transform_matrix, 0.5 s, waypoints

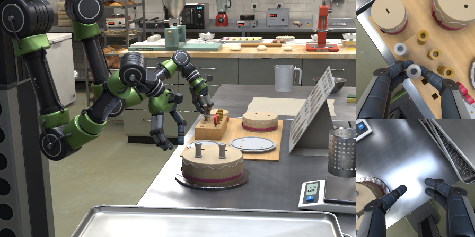R 520 -270 202, 30 -17 -94, -50 -87 0, 37, tips 0 -27 145, 12 27 146, -12 27 146. L 483 496 102, 20 31 -93, 77 -63 -4, 8, tips 0 13 145, 12 -13 146, -12 -12 146. Base. Camera 849 -1681 656, -21 94 -26, 98 21 -2
right matrix: 0.814 -0.499 0.296 0.520 -0.468 -0.866 -0.173 -0.270 0.343 0.002 -0.940 0.202; gripper: 0.037; thumb: 0.000 -0.027 0.145; index: 0.012 0.027 0.146; middle: -0.012 0.027 0.146
left matrix: 0.603 0.772 0.202 0.483 0.710 -0.634 0.307 0.496 0.365 -0.042 -0.930 0.102; gripper: 0.008; thumb: 0.000 0.013 0.145; index: 0.012 -0.013 0.146; middle: -0.012 -0.012 0.146
base: 0.000 0.000 0.000

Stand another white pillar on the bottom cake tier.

right matrix: 0.814 -0.499 0.296 0.520 -0.469 -0.866 -0.172 -0.270 0.342 0.002 -0.940 0.202; index: 0.012 0.026 0.147; middle: -0.012 0.026 0.147
left matrix: 0.633 0.748 0.200 0.496 0.690 -0.663 0.291 0.410 0.350 -0.046 -0.936 0.154; gripper: 0.000; thumb: 0.000 0.004 0.142; index: 0.012 -0.005 0.144; middle: -0.012 -0.006 0.144
